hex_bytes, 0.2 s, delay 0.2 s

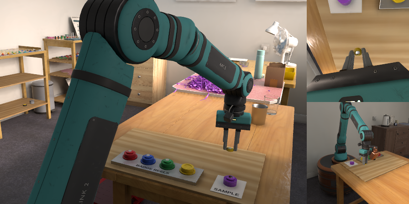R 277 436 950, 0 100 0, -97 0 22, 24. Camera 508, 1 29 96, 100 -3 0

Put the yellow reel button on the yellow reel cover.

9899A57F8800800800D45
